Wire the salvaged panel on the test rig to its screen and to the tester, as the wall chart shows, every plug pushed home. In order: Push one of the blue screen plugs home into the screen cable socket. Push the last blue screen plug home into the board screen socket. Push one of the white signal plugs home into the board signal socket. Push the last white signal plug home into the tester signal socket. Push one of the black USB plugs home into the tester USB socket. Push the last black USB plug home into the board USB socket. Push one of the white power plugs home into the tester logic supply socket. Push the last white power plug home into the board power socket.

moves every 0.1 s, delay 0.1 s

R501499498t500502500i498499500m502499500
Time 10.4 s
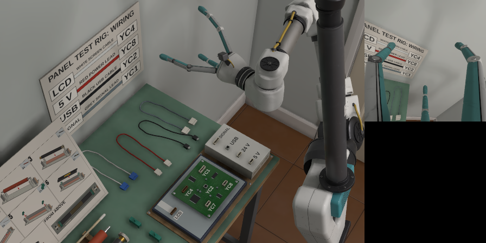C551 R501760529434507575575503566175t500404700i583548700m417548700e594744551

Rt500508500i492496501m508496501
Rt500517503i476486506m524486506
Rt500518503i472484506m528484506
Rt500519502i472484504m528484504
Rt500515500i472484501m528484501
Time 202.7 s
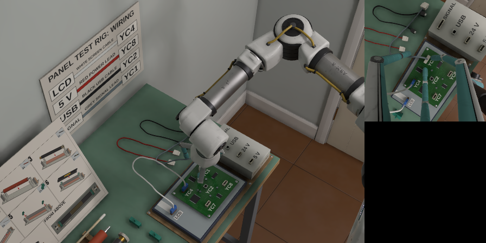C551 R510843480496594535580524444054t500449699i521512700m479512700e570745514

R501492504492500502500
R500493508487500503500
R500494510483500504500
R500495512482500505500
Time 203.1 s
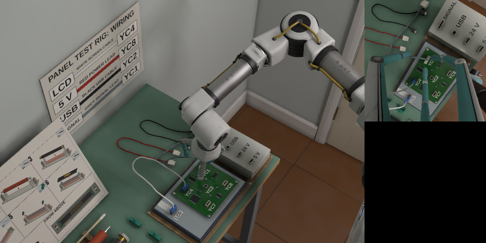C551 R510842481494597525579520442054t500449699i521512700m479512700e578746520

R500495511483500505500
R500496508488500504500
hold
hold
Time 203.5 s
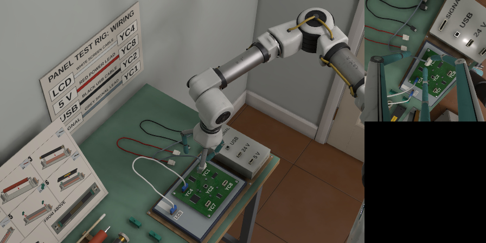C551 R509841484489599510578515439054t500449699i521512700m479512700e588749525

hold
hold
hold
hold
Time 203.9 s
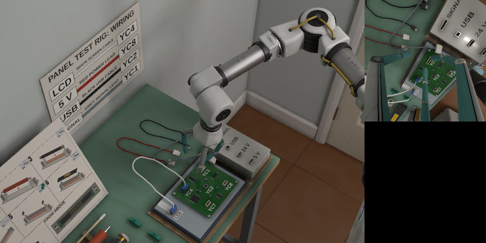C551 R509841484489599509578514439054t500449699i521512700m479512700e589749525

hold
hold
hold
hold
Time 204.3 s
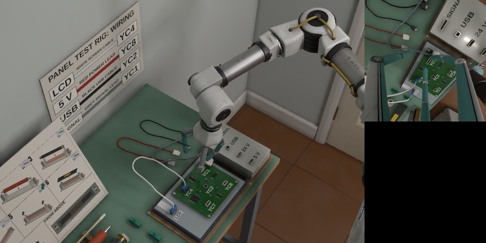C551 R509841484489599509578514439054t500449699i521512700m479512700e589749525

hold
hold
hold
hold
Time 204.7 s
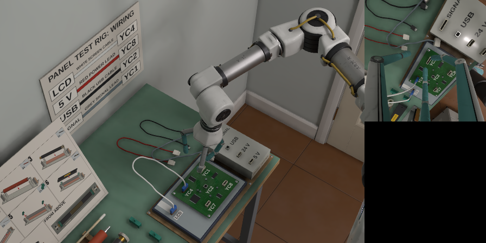C551 R509841484489599509578514439054t500449699i521512699m479512700e589749525

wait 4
Ri494497500m506497500
Ri492496500m508496500
Ri493496500
Rm503498500
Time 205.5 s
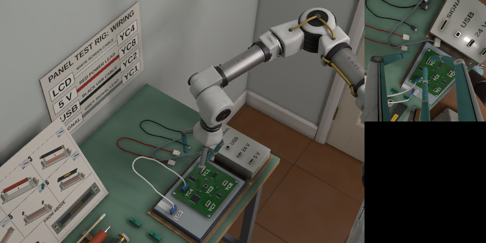C551 R509841484489599509578514439045t500449699i515509700m485509700e589749525

hold
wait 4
R501499501500496500500
R501500504501491499500
R501500507502485498500
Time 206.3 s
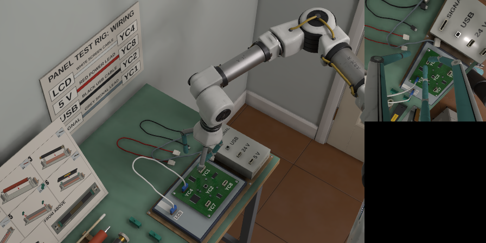C551 R509841484489599509579514441042t500449699i513508699m487508700e590749526

R501500510503481498500
R501500511504478497500
R501500512504477497500e505497502
R501501513504476497500
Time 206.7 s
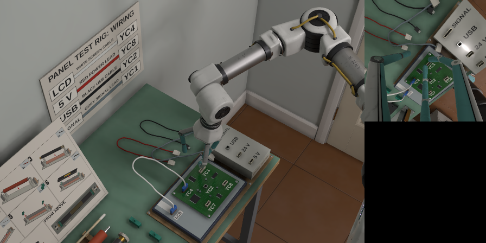C551 R510841487489599510590514458042t500449699i513508699m487508700e591749526

R501501513503476497500
R501501513503476497500
R502501513504477497500
R501500512504477498500
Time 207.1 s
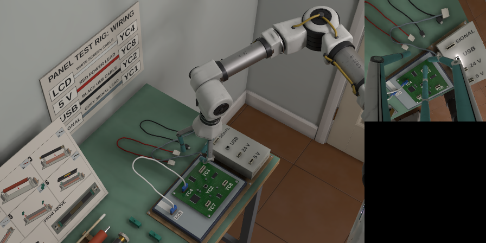C551 R510842492490599510598511483042t500449699i513508699m487508700e592748527

R501500512504477498500
R501500512504476498500
R501501512504477497500
R501504509503482498500
